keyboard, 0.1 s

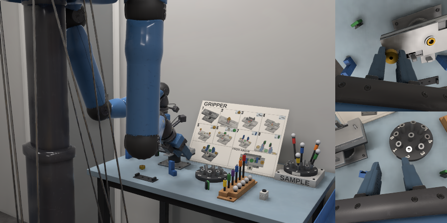R 71 444 1468, 49 71 52, 73 0 -69, 41. L -25 443 1691, 0 100 0, 47 0 -88, 24. Base. Camera 549, 0 18 98, 100 -1 0

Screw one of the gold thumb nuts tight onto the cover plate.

L> f2 x11
